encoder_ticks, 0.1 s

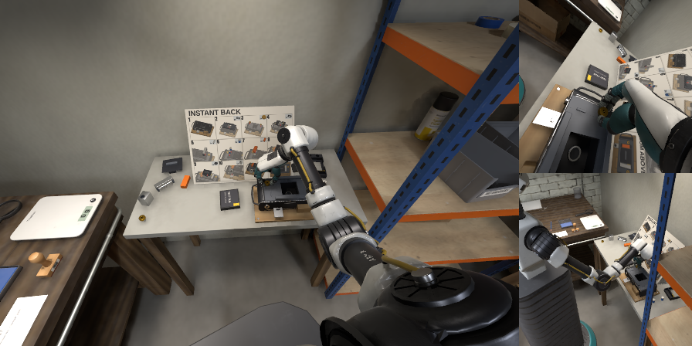R joints 30 23 83 53 -93 -54, 529 -297 940, 0 -1 -100, 52 85 -1, 14, tips 14 33 124, 24 61 125, 6 61 124, -10 41 61, -21 40 55. Torso joints 433. Base. Head -26 46. Camera 66 -40 1537, 63 -30 -72, -44 -90 0
2388,2306,2988,2648,991,1428,14,14,33,124,24,61,125,6,61,124,-10,41,61,-21,40,55,433,0,0,2048,1754,2568

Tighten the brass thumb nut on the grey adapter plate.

2293,2283,3122,2486,1108,1748,0,17,48,119,22,53,123,6,55,122,-10,41,58,-21,40,53,433,0,0,2048,1755,2568
